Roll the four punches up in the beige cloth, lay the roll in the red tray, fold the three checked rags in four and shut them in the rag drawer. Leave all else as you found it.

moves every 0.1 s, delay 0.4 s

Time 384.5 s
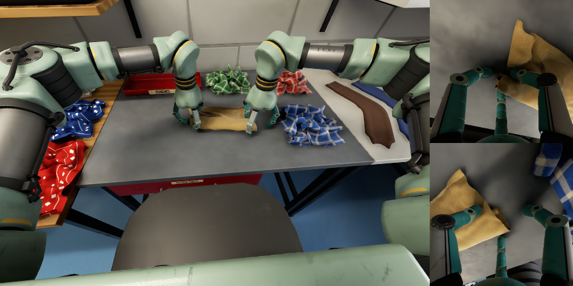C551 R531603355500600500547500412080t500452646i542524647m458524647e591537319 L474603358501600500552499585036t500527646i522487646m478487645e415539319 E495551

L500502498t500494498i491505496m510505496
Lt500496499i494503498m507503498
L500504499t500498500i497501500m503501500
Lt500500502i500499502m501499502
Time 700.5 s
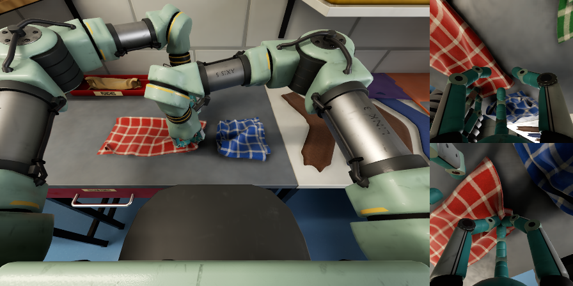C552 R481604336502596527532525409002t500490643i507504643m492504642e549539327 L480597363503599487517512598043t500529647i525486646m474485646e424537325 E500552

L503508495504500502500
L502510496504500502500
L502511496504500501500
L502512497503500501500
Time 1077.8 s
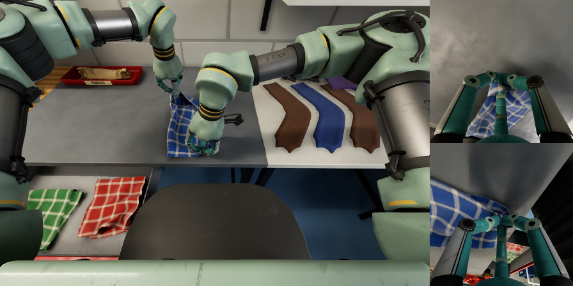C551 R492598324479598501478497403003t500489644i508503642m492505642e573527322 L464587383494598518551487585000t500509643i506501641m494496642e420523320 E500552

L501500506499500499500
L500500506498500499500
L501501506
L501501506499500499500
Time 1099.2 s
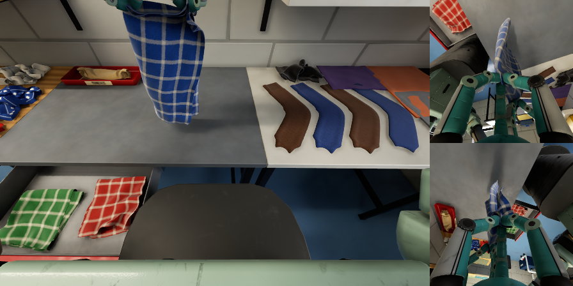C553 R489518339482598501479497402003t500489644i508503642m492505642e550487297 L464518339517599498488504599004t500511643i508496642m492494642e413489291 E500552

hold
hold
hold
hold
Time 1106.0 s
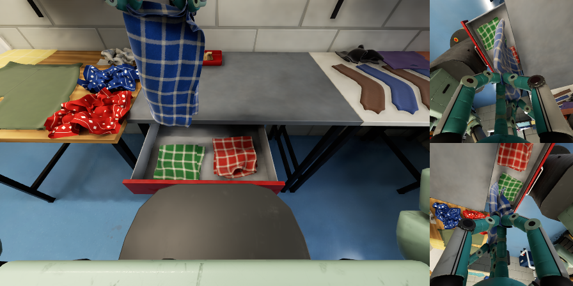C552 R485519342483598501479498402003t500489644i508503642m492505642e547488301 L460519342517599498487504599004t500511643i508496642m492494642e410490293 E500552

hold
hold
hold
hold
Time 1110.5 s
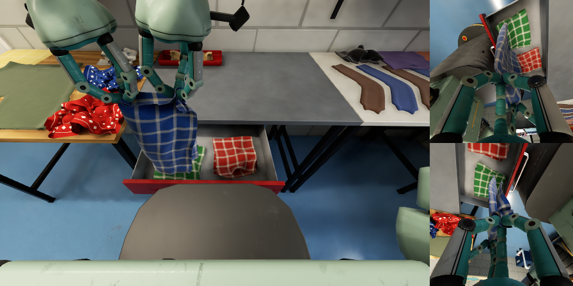C552 R480545313483598496479493402003t500489644i508503642m492505642e560496308 L456548313517598494488509599004t500511643i508496642m492494642e384508289 E500552

hold
hold
hold
hold
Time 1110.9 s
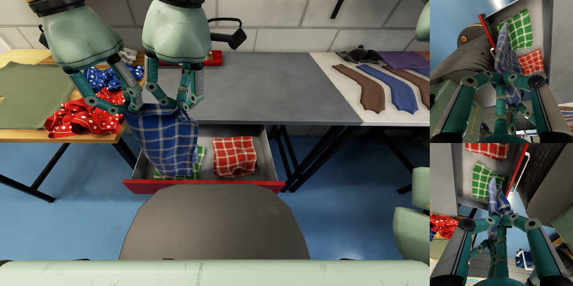C552 R480550313483598496479492403003t500489644i508503642m492505642e560498310 L456553313517598493488509599004t500511643i508496642m492494642e383511290 E500552

hold
hold
hold
R501503502 L500503502
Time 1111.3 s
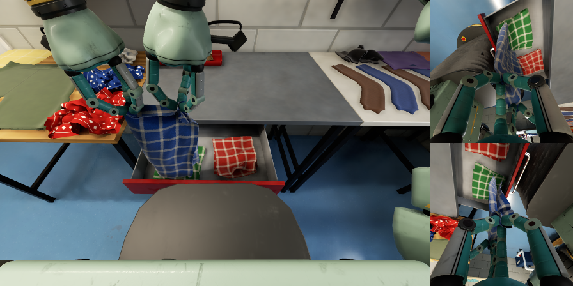C552 R480550313483598496479492403003t500489644i508503642m492505642e560499310 L456553313517598493488509599004t500511643i508496642m492494642e383511290 E500552

R501507505 L500507505
R500511508 L500511508
R500511510 L500512509
R501510510 L500511510
R501509511 L500509511
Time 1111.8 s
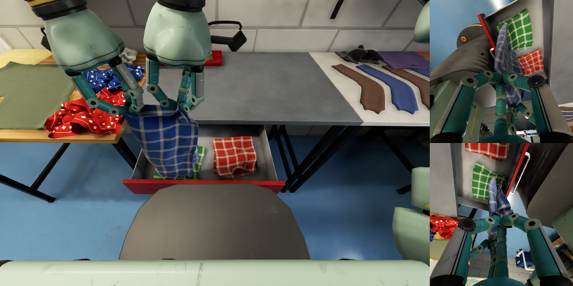C552 R480551313483598496479492402003t500489644i508503642m492505642e560499310 L455554314517598494488509599004t500511643i508496642m492494642e383511290 E500552

R502508512 L501507512
R502507513 L501507513
R502506514 L501506514
R502506514 L501506515
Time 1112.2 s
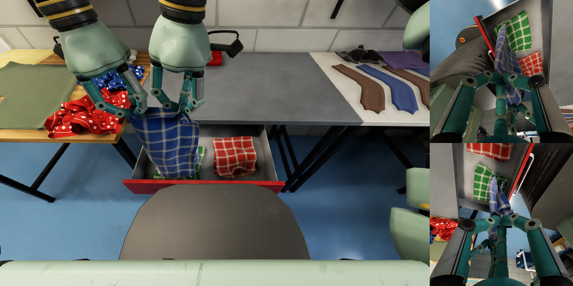C552 R480555317483598496479492402003t500489644i508503642m492505642e560502312 L455558317517598493488509599004t500511643i508496642m492494642e383514292 E500552

R502506514 L501505515
R502505514 L501506514
R502505514 L501506514
R502506514 L501507513
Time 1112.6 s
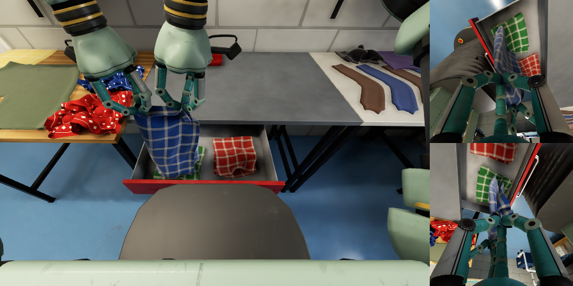C552 R480558322483598496479492403003t500489644i508503642m492505642e560504313 L455560322517598493488509599004t500511643i508496642m492494642e384515294 E500552

R501507513 L501507513
R501508513 L501507513
R501508512501499500500 L501508512
R502509512 L501509512
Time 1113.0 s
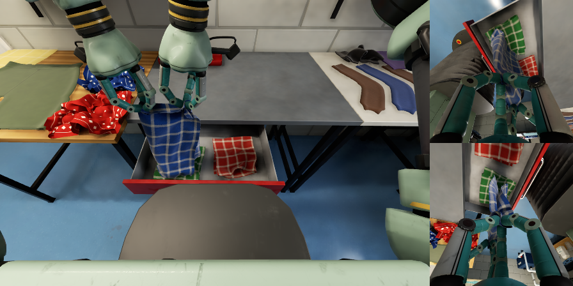C552 R480560327483598496479492403003t500489644i508503642m492505642e559506315 L455563327517598493488509599004t500511643i508496642m492494642e386516296 E500552

R502509511 L501509511
R502510511 L500509511
R501510510501501501500 L500510511501500500500
R501511510 L500511511
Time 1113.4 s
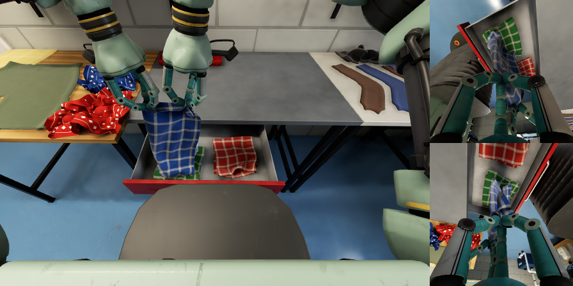C552 R480563331483598496480493402003t500489644i508503642m492505642e558508316 L455566331517598493488509599004t500511643i508496642m492494642e387518298 E500552

R501511510 L501511511502500500500e504503505
R502510511501500500500 L501510510e504503505
R502511510502500500500 L501511510
R502511510 L501511510501499500500
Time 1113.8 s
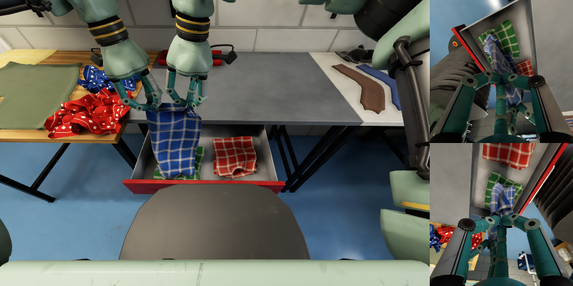C552 R480567335482598497479493402003t500489644i508503642m492505642e558510317 L455569335517598494488508599004t500511643i508496642m492494642e388520300 E500552

R501511510 L501511510502499500500
R501511511502500500500 L501511510
R501511510 L500511510
R502511510 L500511510502500501500
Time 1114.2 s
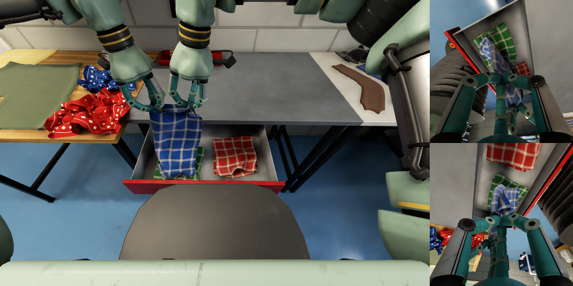C552 R480571339482598498479494402003t500489644i508503642m492505642e558513319 L455573339517598495488507599004t500511643i508496642m492494642e388521301 E500552

R502511510501500500500 L501511510
R502511510502501500500 L501511510
R502511510 L501511511502499500500
R501510511 L500511511
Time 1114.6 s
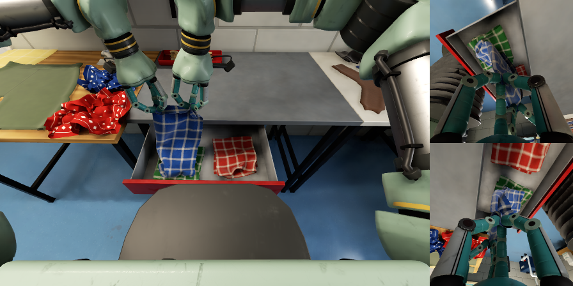C552 R480575342482598500479496402003t500489644i508503642m492505642e557516320 L455578343517598497487506599004t500511643i508496642m492494642e389523303 E500552

R501510511502500500500 L500510511
R501510511 L500510510502500500500
R502510510502500500500 L501510510
R502510510 L501511510502500500500
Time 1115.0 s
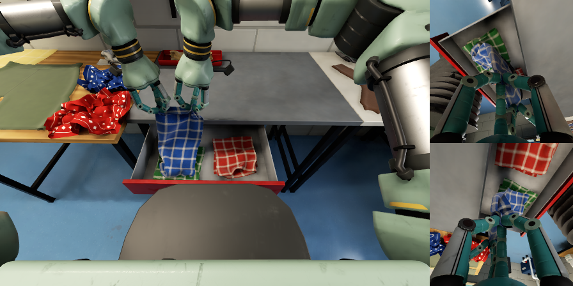C552 R480579346482598501479497402003t500489644i508503642m492505642e557518321 L456582347517599498487504599004t500511643i508496642m492494642e390525304 E500552

R502511510502501500500 L501510511502499500500
R502511511502501500500 L501510511502499500500
R501510511502501500500 L501510511502499500500
R501510510502500500500 L501511510502500500500
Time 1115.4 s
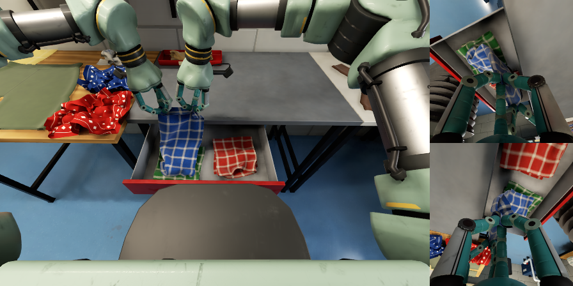C552 R480583350482598503479499402003t500489644i508503642m492505642e556521322 L456585350517598500487502599004t500511643i508496642m492494642e391527306 E500552

R501510510503500500500 L500511510503500500500
R502511510 L500511510
R502510511503501500500 L500510510503499501500
R502510510 L501509510
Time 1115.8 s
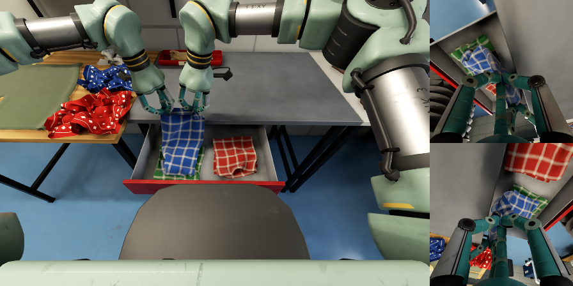C552 R480587354482598505478501402003t500489644i508503642m492505642e555523323 L456589354518598502486501599004t500511643i508496642m492494642e392530307 E500552

L501506507
R502503503501500500500 L501503503501500500500
hold
L500499499
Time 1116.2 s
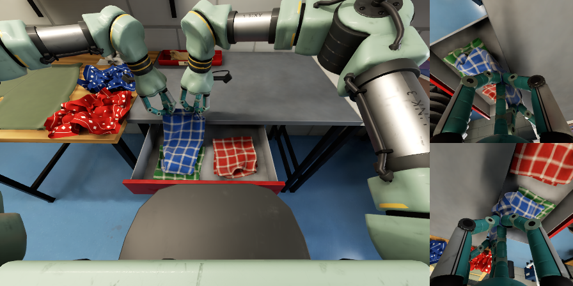C552 R480591358482598507478503403003t500489644i508503642m492505642e555526324 L456593358517598505486498599004t500511643i508496642m492494642e393532309 E500552

hold
hold
R501491496 L500491496499500500500
R501482492498500500500 L500482492
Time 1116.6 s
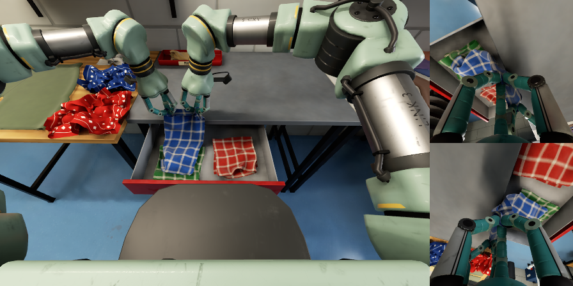C552 R482593358483598509476504403003t500489644i508503642m492505642e556528321 L458595358517598505488497599004t500511643i508496642m492494642e394534310 E500552

R501475489 L500475489498500500500
R501473487497500500500 L501473487498500500500
R501473486 L501473486497501500500
R501474486497499500500 L501474486
R501474486 L500474486497501501500
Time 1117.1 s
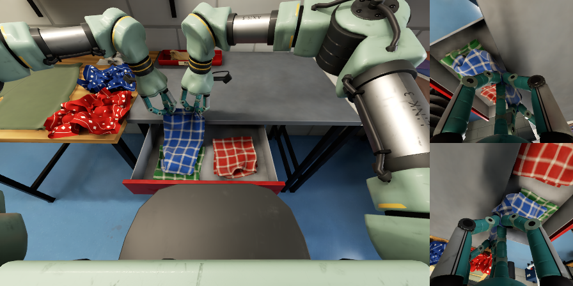C552 R482590356483598508476503403003t500489644i508503642m492505642e556525320 L458593357518598504488498599004t500511643i508496642m492494642e394532309 E500552

R501475485497499499500 L500475485
R501475484 L500475485498500501500
R501476484498500500500 L500476484498500500500
R501476483498500500500 L500476484498500500500
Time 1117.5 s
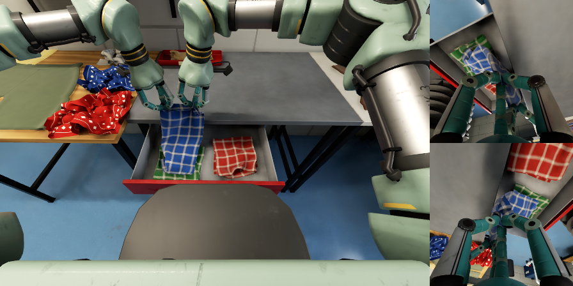C552 R480581354482598505478501402003t500489644i508503642m492505642e555519321 L456583354518598502487500599004t500511643i508496642m492494642e392526306 E500552

R502477484 L500477483
R502478482498500500500 L501478482498500500500
R502479481 L501479481
R501479480 L501479480
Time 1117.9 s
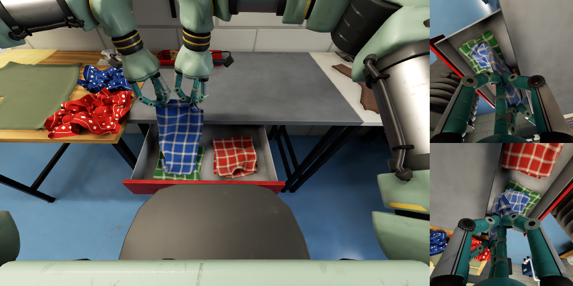C552 R480573349483598502479498402003t500489644i508503642m492505642e555514319 L455576349517598499487503599004t500511643i508496642m492494642e391522304 E500552

R501479480499500500500 L501479480499501500500
R501479479 L500479479
R502479478498499500500 L500480479498500501500
R502480478 L501480478
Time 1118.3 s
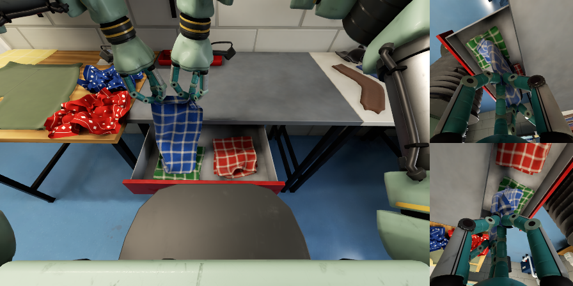C552 R480567343483598500479497402003t500489644i508503642m492505642e556510317 L455569344518598498487505599004t500511643i508496642m492494642e390518301 E500552

R502480479 L501480479
R501480479499500500500 L501479479499501500500
R501479480499500500500 L500479480499501500500
R501479480 L500479480
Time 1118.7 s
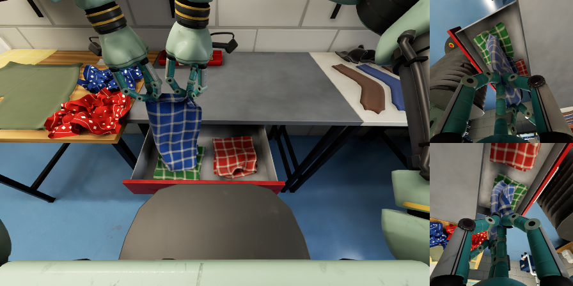C552 R480560337483598499479495402003t500489644i508503642m492505642e557506315 L455563337517598496488506599004t500511643i508496642m492494642e389515299 E500552

R501479481498500500500 L500479481498500500500
R500477482 L500477482
R500476483498500500500 L499475484498500500500
R499473485 L498473485
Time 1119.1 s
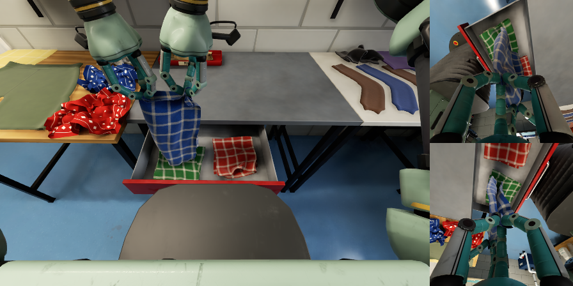C552 R480554331483598498479494402003t500489644i508503642m492505642e558502312 L455557331517598495488507599004t500511643i508496642m492494642e388512296 E500552

R498471486498499500500 L497471486498501500500
R497469487498499500500 L497470487
R496469487498499500500 L496469487498500501500
R496471487498500500500 L496471487498500501500e504483489
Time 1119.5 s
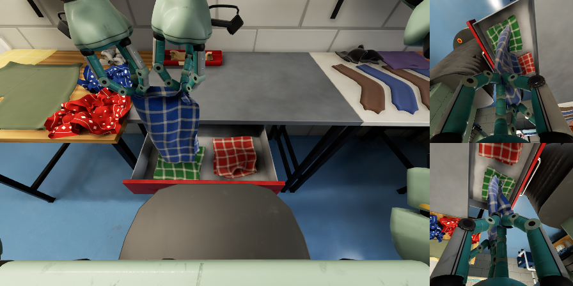C552 R480547325483598496479493402003t500489644i508503642m492505642e558498309 L455549325517598493488509599004t500511643i508496642m492494642e387508293 E500552

R495475486498500500500 L495474487497500501500e503485489
R495480486498500500500 L495480486e501489490
R495486485497499500500 L495486485497501500500
R495492483497499500500 L495492483
